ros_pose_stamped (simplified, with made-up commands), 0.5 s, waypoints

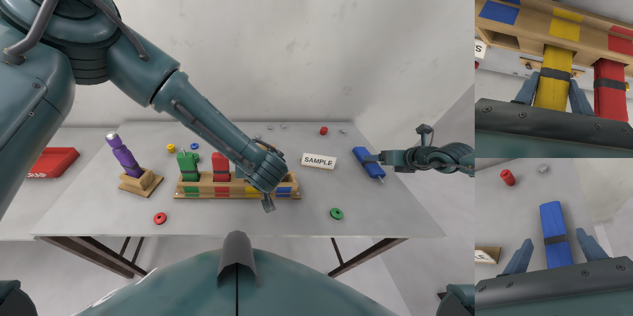R 549 -515 62, 71 0 -71, -1 -100 0, 74. L 455 -51 120, 70 0 -72, 0 100 0, 49. Base. Head 0 45. Camera 111 0 502, 71 0 -71, 0 -100 0
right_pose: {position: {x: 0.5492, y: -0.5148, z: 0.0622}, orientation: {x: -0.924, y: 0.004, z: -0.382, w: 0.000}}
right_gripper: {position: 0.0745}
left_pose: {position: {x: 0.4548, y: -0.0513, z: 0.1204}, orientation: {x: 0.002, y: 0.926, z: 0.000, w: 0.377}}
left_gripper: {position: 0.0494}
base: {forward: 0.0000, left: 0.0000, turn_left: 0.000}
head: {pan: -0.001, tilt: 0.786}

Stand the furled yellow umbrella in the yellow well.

right_pose: {position: {x: 0.5491, y: -0.5146, z: 0.0623}, orientation: {x: -0.924, y: 0.004, z: -0.382, w: 0.000}}
left_pose: {position: {x: 0.4542, y: -0.0515, z: 0.1169}, orientation: {x: 0.002, y: 0.926, z: 0.000, w: 0.377}}
left_gripper: {position: 0.0399}
base: {forward: 0.0001, left: 0.0001, turn_left: 0.000}
